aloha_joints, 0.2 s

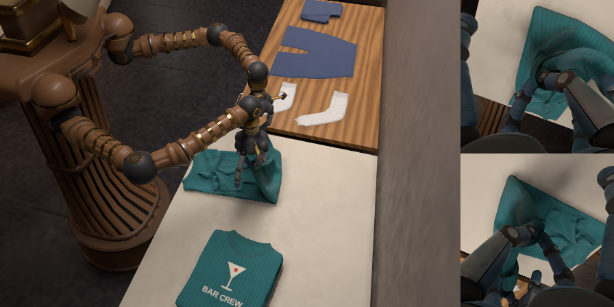R joints 31 94 -80 82 90 -98 -112, 794 -138 1004, 7 1 -100, -96 28 -7, 0, tips 0 -7 180, 115 0 177, 0 11 177, -115 0 177. L joints 26 97 -83 83 93 -95 -139, 775 73 1004, 7 1 -100, 96 -29 7, 0, tips 0 8 180, 115 0 177, 0 -10 177, -116 0 177. Torso joints 192. Base. Camera 979 -1164 2131, -18 67 -72, 97 26 0
[0.450, 1.699, -1.455, 1.446, 1.618, -1.665, -2.430, 0.00, 0.000, 0.008, 0.180, 0.115, 0.000, 0.177, 0.000, -0.010, 0.177, -0.116, 0.000, 0.177, 0.534, 1.648, -1.393, 1.424, 1.567, -1.704, -1.963, 0.00, 0.000, -0.007, 0.180, 0.115, 0.000, 0.177, 0.000, 0.011, 0.177, -0.115, 0.000, 0.177, 0.192, 0.000, 0.000, 0.000]

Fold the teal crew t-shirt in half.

[0.448, 1.698, -1.456, 1.440, 1.617, -1.664, -2.434, 0.00, 0.000, -0.021, 0.159, 0.115, 0.000, 0.177, 0.000, 0.024, 0.151, -0.116, 0.000, 0.177, 0.531, 1.647, -1.395, 1.418, 1.566, -1.702, -1.967, 0.00, 0.000, 0.021, 0.160, 0.115, 0.000, 0.177, 0.000, -0.023, 0.151, -0.115, 0.000, 0.177, 0.192, -0.047, -0.004, 0.000]
